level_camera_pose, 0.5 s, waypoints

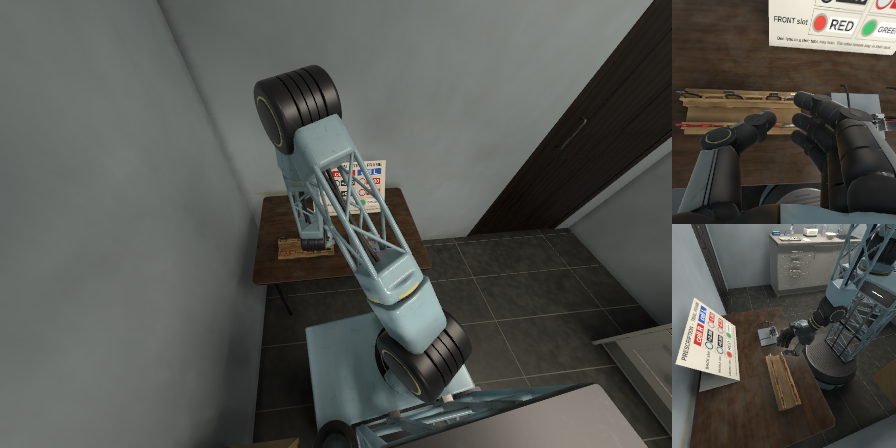R -71 859 609, 2 79 61, 100 -7 6, 20, tips 0 -22 176, 30 21 178, 0 21 178, -30 22 178. Camera 1021, 0 78 62, 100 0 0
R482715402502579561600493506020t500500500i500500500m500500500r500500500

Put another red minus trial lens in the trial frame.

R438726397499579561600495507021t500499501i500501500
